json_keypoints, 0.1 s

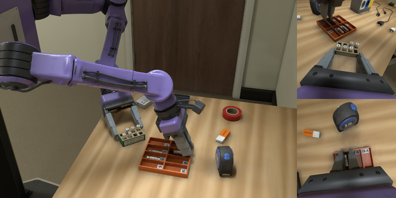R 691 28 836, 40 6 -91, 14 -99 0, 17. L 491 62 821, 63 -56 -54, -66 -75 0, 72. Camera 877 -688 1486, -32 77 -55, 93 38 -1
{"right": {"points": [642.8, 20.5, 945.0, 688.8, 45.9, 835.6, 693.9, 9.3, 835.5]}, "left": {"points": [415.7, 128.5, 886.6, 460.6, 27.2, 821.3, 521.9, 96.5, 821.5]}}

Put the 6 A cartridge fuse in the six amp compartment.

{"right": {"points": [640.7, 20.5, 947.7, 686.7, 46.5, 838.3, 692.5, 10.0, 838.3]}, "left": {"points": [415.8, 128.4, 886.5, 464.0, 30.9, 821.1, 518.6, 92.7, 821.3]}}
